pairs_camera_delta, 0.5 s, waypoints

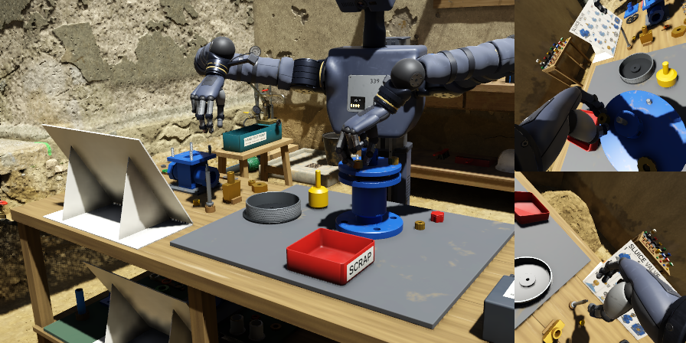R -117 -124 1503, 5 96 27, -40 27 -88, 52, tips 15 13 124, 24 80 125, 6 80 125, -10 40 66, -21 39 59. L 236 -26 1289, 4 96 28, 100 -4 -3, 18, tips 14 -31 124, 24 -62 126, 6 -65 123, -10 -42 56, -22 -42 51. Camera 536, -5 -96 -27

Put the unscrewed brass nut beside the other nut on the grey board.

R: position x=-1 y=+0 z=+0 grip=-1 thumb thumb_x=+0 thumb_y=+1 thumb_z=+0 index index_x=+0 index_y=+0 index_z=+0 middle middle_x=+0 middle_y=+0 middle_z=+0 ring ring_x=+0 ring_y=+0 ring_z=+0 little little_x=+0 little_y=+0 little_z=+0 | L: position x=-1 y=-1 z=+0 rotation rx=-1.2 ry=-26.7 rz=-7.6 grip=-16 thumb thumb_x=+4 thumb_y=-16 thumb_z=-5 index index_x=-2 index_y=+10 index_z=-3 middle middle_x=+0 middle_y=+1 middle_z=-1 ring ring_x=-1 ring_y=-1 ring_z=-1 little little_x=+0 little_y=+0 little_z=+0
